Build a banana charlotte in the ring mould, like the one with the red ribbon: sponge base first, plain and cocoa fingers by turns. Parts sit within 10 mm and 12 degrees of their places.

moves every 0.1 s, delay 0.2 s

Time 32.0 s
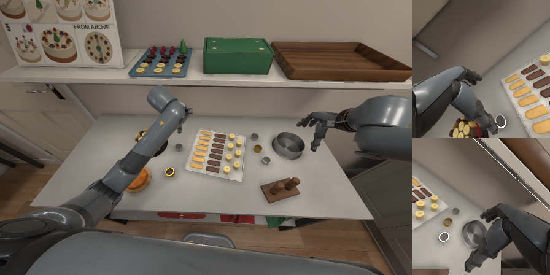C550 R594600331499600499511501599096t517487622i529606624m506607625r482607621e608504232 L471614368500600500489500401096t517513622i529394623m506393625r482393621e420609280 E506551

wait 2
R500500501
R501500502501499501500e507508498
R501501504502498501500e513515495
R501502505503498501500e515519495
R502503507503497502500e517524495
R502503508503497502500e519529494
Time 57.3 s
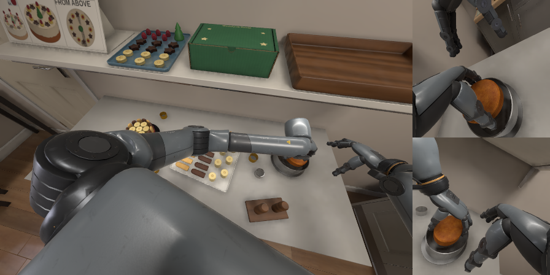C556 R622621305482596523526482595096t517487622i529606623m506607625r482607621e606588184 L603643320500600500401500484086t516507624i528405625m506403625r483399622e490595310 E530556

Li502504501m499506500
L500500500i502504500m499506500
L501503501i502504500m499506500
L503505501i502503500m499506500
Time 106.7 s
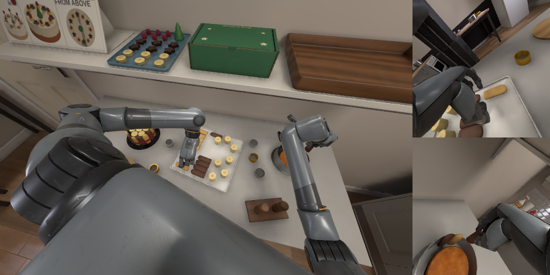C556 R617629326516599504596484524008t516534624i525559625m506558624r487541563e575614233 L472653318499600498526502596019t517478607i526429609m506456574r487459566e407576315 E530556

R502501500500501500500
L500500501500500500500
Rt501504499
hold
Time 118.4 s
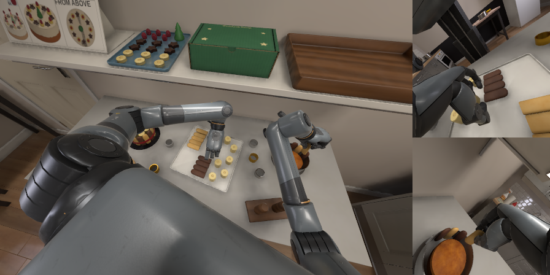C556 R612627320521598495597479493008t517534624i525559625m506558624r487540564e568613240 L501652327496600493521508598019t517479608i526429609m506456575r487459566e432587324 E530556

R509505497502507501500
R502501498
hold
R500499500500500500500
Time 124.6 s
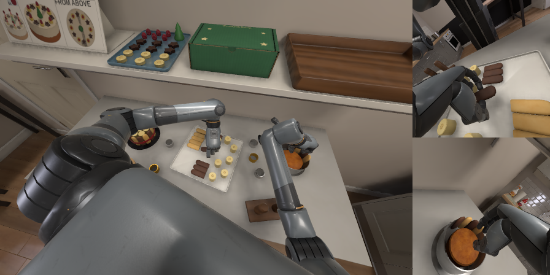C556 R600635323518598498597483516027t516525623i525569625m506568625r487540566e564617234 L504652333487599499479498598012t517474608i526435609m506456570r487459562e432587324 E530556

R450487508498471494500e503504485 L520487506493471518500e522497509
R439483509499466492500e519500486 L519487506491471517500
R437484509499464493500e524497490 L518488506490470516500
R438485508499464493500e517497493 L519488507488470515500
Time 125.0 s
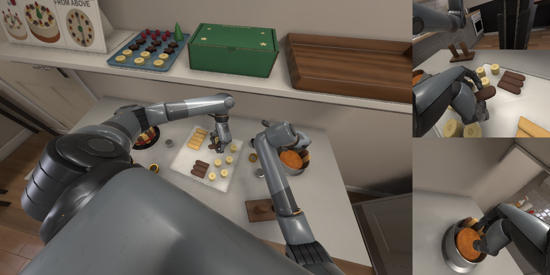C556 R586631326524597502587477543027t516525623i525569625m506568625r487540566e567618228 L512646335464591480440494580012t517474608i526435609m506456570r487459562e441587327 E530556

R438485508501464493500e511497496 L518489507486471514500
R438485508502464493500e511497498 L517488507485471512500
R439484508503464493500e511495502 L515489507484471510500
R440484508504465494500e511494505 L515489507482470507500
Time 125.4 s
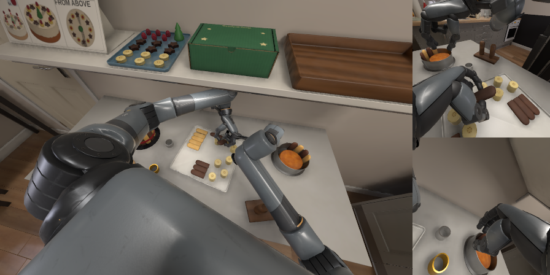C556 R555623330531593520543468584027t516525623i525569625m506568625r487540566e573616227 L521640337463573442411488543012t517474608i526435609m506456570r487459562e447587328 E530556

R446486508504468496500e511493507 L515489506482470506500
R462490506503477498500e509495507 L514489506482472504500
R479494503502487499500 L512491505484475502500
R491497501501494500500 L508494503489483501500
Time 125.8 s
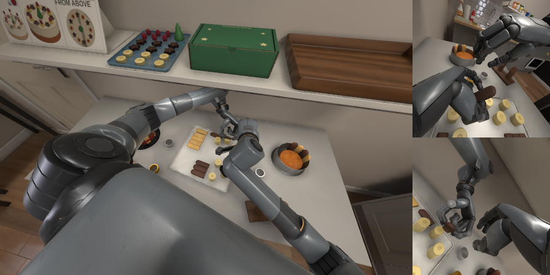C556 R535618334526590536503462592027t516525623i525569625m506568625r487540566e577614230 L528634339485553417401486509012t517474608i526435609m506456570r487459562e444589326 E530556

L504496501494490500500
R500500500 L502498500
L501500500499499500500
hold
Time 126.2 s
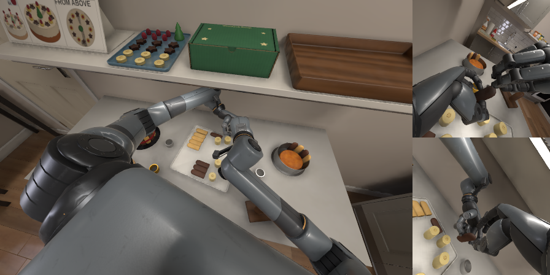C556 R531617334523589539496461592027t516525623i525569625m506568625r487540566e578613230 L532631339504540408402485489012t517474608i526435609m506456570r487459562e440591324 E530556

hold
hold
R500503501500501501500t500503500i500496500m500497500
R500506503500503502500i500497499m500498499
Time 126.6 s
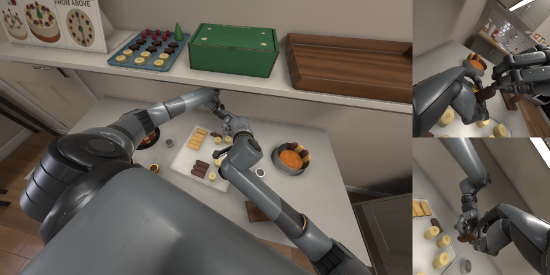C556 R531617335523589539496461592026t516525623i525568625m506568625r487540566e578613230 L532632339504540408402485489012t517474608i526435609m506456570r487459562e441591324 E530556

R500511506t501504499i500497499m500498499r500500498
R501514507500502501500t501500500i500499500r500500501
R501513505t500502500i500498500m500499500r500500499
R500508503t500501500r500500498
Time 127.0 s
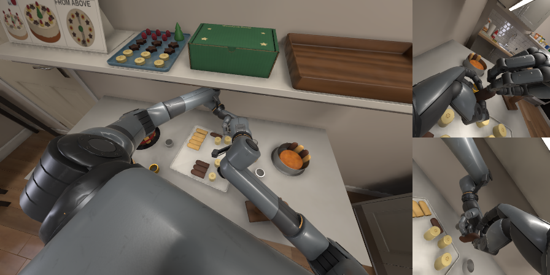C556 R531621337522590538500461592020t517529623i525565624m506566624r487540566e576614230 L532632339504540408402485489012t517474608i526435609m506456570r487459562e441591324 E530556

R500504501m500499500 Lt499498499i500503498
Rm500501500r500500502
R500500500t500502500m500499500r500500501
Rm500499500r500500499
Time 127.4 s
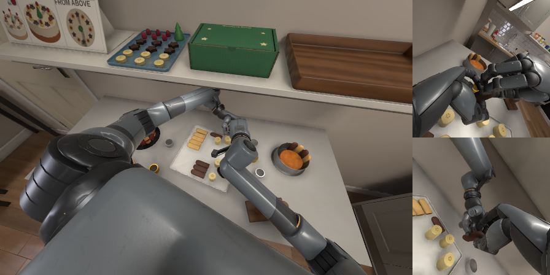C556 R531623338522590538500461592018t517530623i525563624m506565624r487540565e576614230 L532632339504540408402485489011t516474608i526435608m506456570r487459562e441591324 E530556

Rm500499500
Rt500498500i500501500r500500502
Rt500501500i500499500m500498500
Rt500503500i500496500m500496500
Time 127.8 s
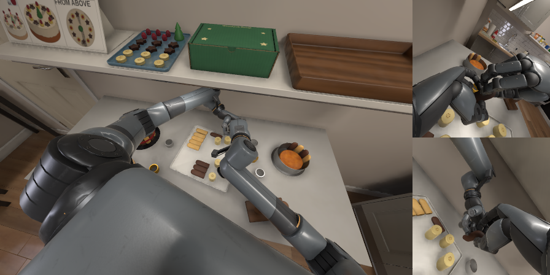C556 R531623338522590538500461592017t517530623i525564624m506564624r487540566e576614230 L532632339504540408402485489011t516474608i526435608m506456570r487459562e441591324 E530556

hold
Rt500503500i500496500m500496500
Rt500503500i500496500m500496500
Rt500498500i500496500m500496500
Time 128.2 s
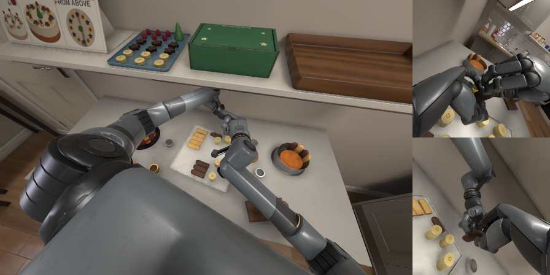C556 R531623338522590538500461592009t517533623i525560624m506559624r487540567e576614230 L532632339504540408402485489011t516474608i526435608m506456570r487459562e441591324 E530556

Ri500501500m500496500
Rm500496500
Rm500496500
Rt500502500i500499500m500501500
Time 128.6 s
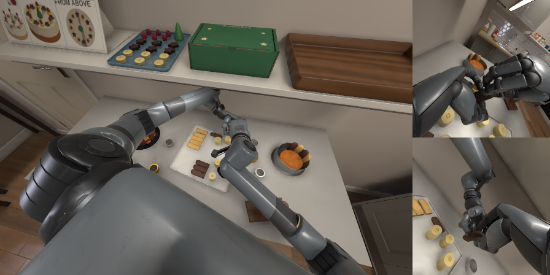C556 R531623338522590538500461592010t517531623i525559625m506555624r487540567e576614230 L532632339504540408402485489011t516474608i526435608m506456570r487459562e441591324 E530556

Rt500503500i500498500m500501500r500500498
Ri500497500r500500497
Rm500498499
Rt500503499
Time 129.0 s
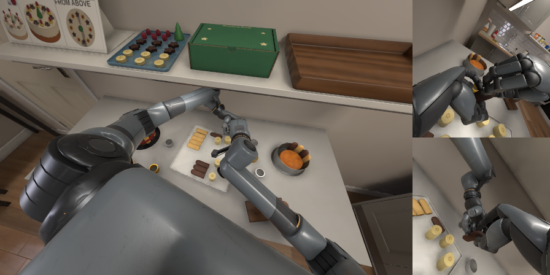C556 R531623338522590538500461592008t517532624i524558625m506556625r487540565e576614230 L532632339504540408402485489011t516474608i526435608m506456570r487459562e441591324 E530556

Ri500498499r500500499
Lt501499500i500501500
hold
Lt500501500i500499500
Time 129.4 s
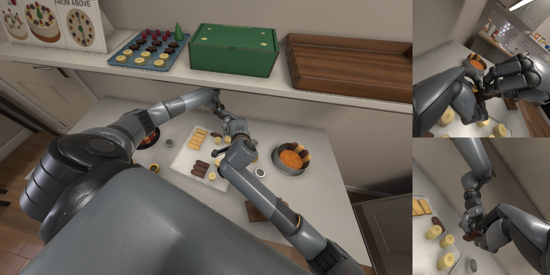C556 R531623338522590538500461592008t517532623i524558624m506555624r487540563e576614230 L532632339504540408402485489011t516474608i526435609m506456570r487459562e441591324 E530556

Lt500502500i500499500
Lt500502500i500498500
Lt500503500i500497500
Lt500503500i500497500
Li500497500m500500502r500500502
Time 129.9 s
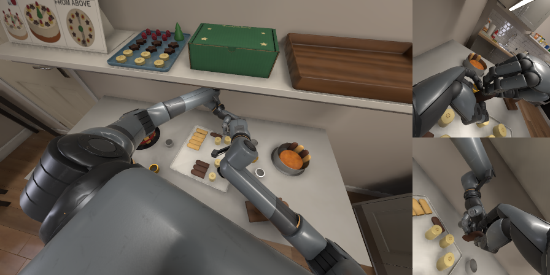C556 R531623338522590538500461592008t517532623i524558624m506555624r487540563e576614230 L532632339504540408402485489015t516476608i526433609m506456570r487459562e441591324 E530556

Lt501501500m500500503r500500503
Lt501500500m500500504r500500504
L500499501
R500498497 L500497506
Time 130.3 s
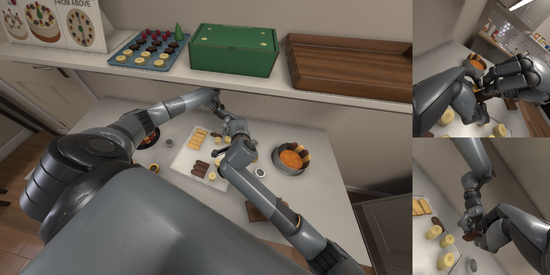C556 R531623338522590538500461592008t517532623i524558624m506555624r487540563e576614230 L532632339504540408402485489019t517478608i526430609m506456574r487460566e441591324 E530556

R501496493 L499495511501501500500
R509494489498498500500 L496498512503505500500
R519492486497494500500 L493503510506511500500
R537492486494489500500e538485481 L488511503511519500500
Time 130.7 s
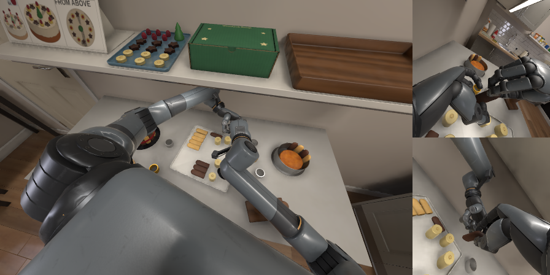C556 R534621334521590537498462593008t517532623i524558624m506555624r487540563e577614228 L530631344499543409401485493019t517478608i526430609m506456574r487459566e444589326 E530556

R553492488491485500500 L483517498516527499500
R560493488490482499500 L480519496517531497500
R560495488490481499500 L478518496517532495500
R560498488490481498500 L475517495517532493500
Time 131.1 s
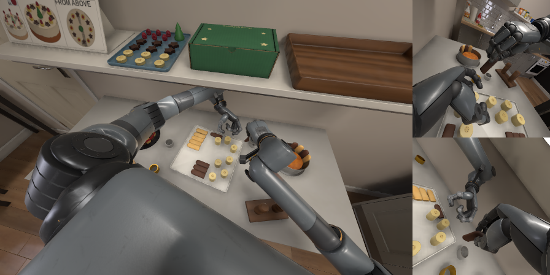C556 R555619328515594530475474593008t517532623i524558624m506555624r487540563e596604218 L521639344468562428406486530019t517478608i526430609m506456574r487459566e451587328 E530556

R559501487490481497500 L474516495517532491500e491497501
R559504487490481496500 L474514495515532489500e485497500
R560507487490482495500 L474512495513532487500e480499499
R561510487491482495500 L473511495511533486500
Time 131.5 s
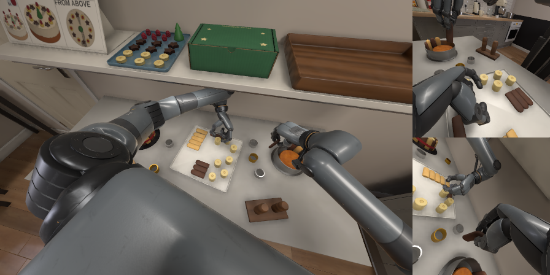C556 R581620322513597520448490585008t517532623i524558624m506555624r487540563e614582209 L510646344453581466427487567019t517478608i526430609m506456574r487459566e448586329 E530556

R559513487492481495500 L472510495510532485500
R555515488492482494500 L472509495508531484500
R549515488493483494500 L471507496506532483500
R534512491495488495500 L471505497504532482500
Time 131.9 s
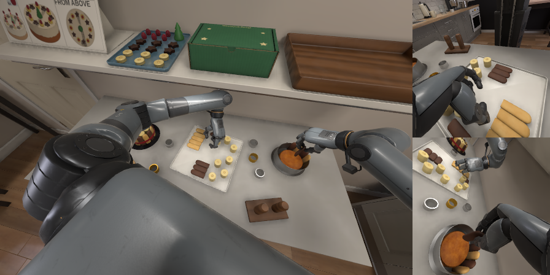C556 R607626316517598513427504568008t517532623i524558624m506555624r487540563e620569207 L498651343466594499464488593019t517478608i526430609m506456574r487459566e436585327 E530556

R519507496497493497500 L471504498502532482500
R507504498 L472503498499530483500
L474502499498527485500
L482501499498520489500
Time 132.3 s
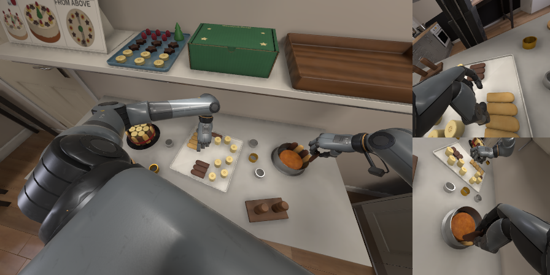C556 R615629315519598511421509561008t517532623i524558624m506555624r487540563e620568210 L487653343494599510507490599019t517478608i526430609m506456574r487459566e422581323 E530556

L491500500498511494500
L497500500499504498500
hold
hold
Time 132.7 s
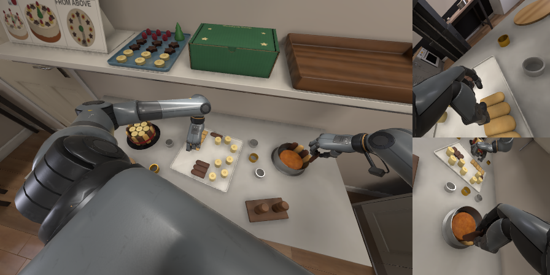C556 R614629314519598511421509561008t517532623i524558624m506555624r487540563e620568210 L483653342504600508522491597019t517478608i526430609m506456574r487459566e417579321 E530556

L500499500500500500500
hold
L500500500
L500501500
R499500498499502500500 L500504500
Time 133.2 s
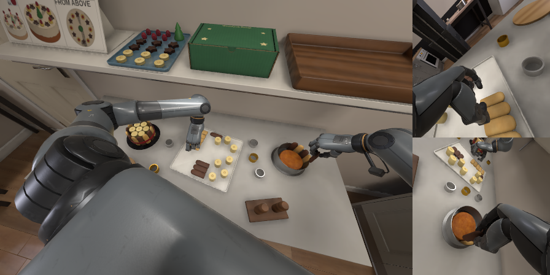C556 R614629315519598511421509561008t517532623i524558624m506555624r487540563e620568210 L483653342504600508522491597019t517478608i526430609m506456574r487459566e417579321 E530556

R497501497498504501500 L500508500
R497509497 L500516500
R499517498 L500521500
R502521499499500499500 L500518500
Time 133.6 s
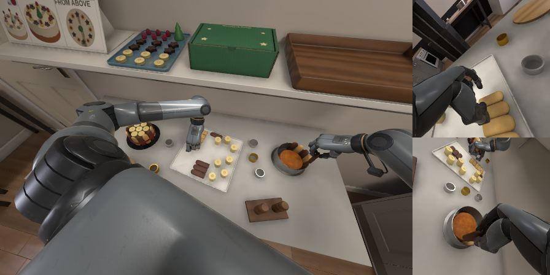C556 R614631314519598508423509563008t517532623i524558624m506555624r487540563e620569209 L483658343504600508522491597019t517478608i526430609m506456574r487459566e418581321 E530556

R504520498 L500512500
R503517498 L500506499499499501500
R503516499 L498503496498499501500
R501513500499500499500 L496503492496500501500
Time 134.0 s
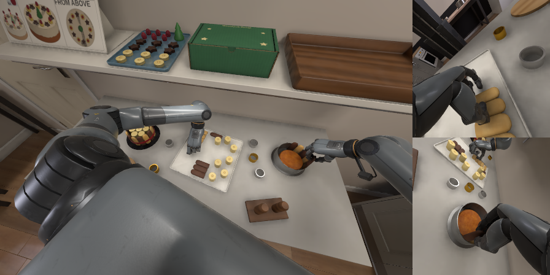C556 R615639313520598508423510563007t517532623i524558624m506555624r487540563e619572210 L483662343503600508521492597018t517478607i526430609m506456574r487459566e419583321 E530556

R501508500 L495504488496500501500
R501504500500500500500 L494503487497500501500
L494502487
R500502500 L496501491500500500500
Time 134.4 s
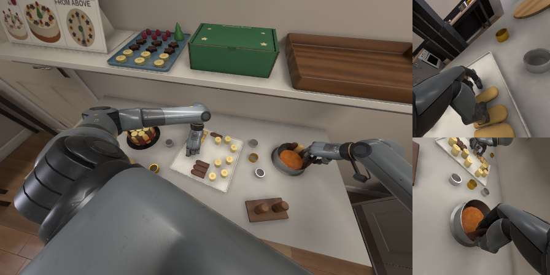C556 R615642313520598507423511563007t517533623i524558624m506555624r487540563e618574210 L481663338502600504521496598018t517478608i526430609m506456574r487459566e418583319 E530556

L498501496502500500500t501500500
R500502500 L500501500504500498500
L501501502506500497500
R500502500 L501500502505500498500e496495500
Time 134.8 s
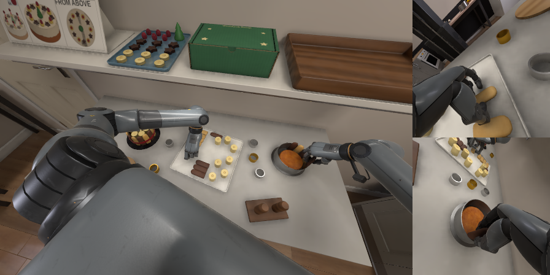C556 R615643313520598507423511563007t517533623i524558624m506555624r487540563e618574210 L480663336504600508521491597019t518478608i526430609m506456574r487459566e415583318 E530556

hold
R501502500 Lt499500500
R501502500 Li500499501
R500502500
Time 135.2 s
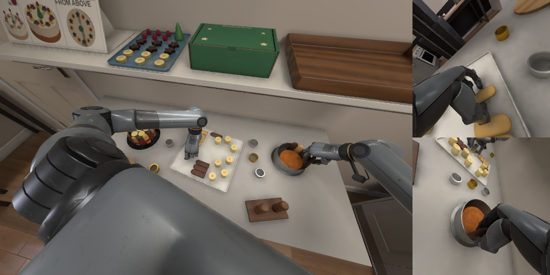C556 R615643313520598507423511563007t517533623i524558624m506555624r487540563e618574211 L480663337505599511521488597018t517478608i526430609m506456574r487459566e414581318 E530556

R500502500
hold
R500502500
R500502500
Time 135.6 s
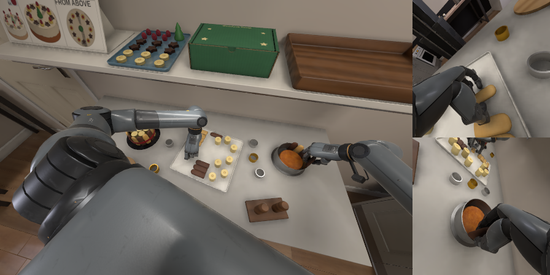C556 R615644313520598507423511563007t517533623i524558624m506555624r487540563e618574211 L480663337505599511521488597019t517478608i526430609m506456574r487459566e414581318 E530556

R501503500
R502505500501500502500
R502508500502500503500
R502508499503500503500
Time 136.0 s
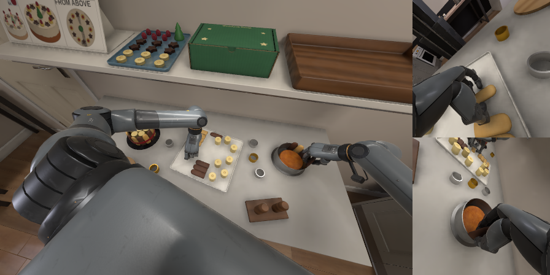C556 R616645313519598508423510563007t517533623i524558624m506555624r487540563e618575211 L480663337505599511521488597019t517478608i526430609m506456574r487459566e414581318 E530556

R501506499502500502500
R501504500501500501500
L500501500
R501500500 Li500498501
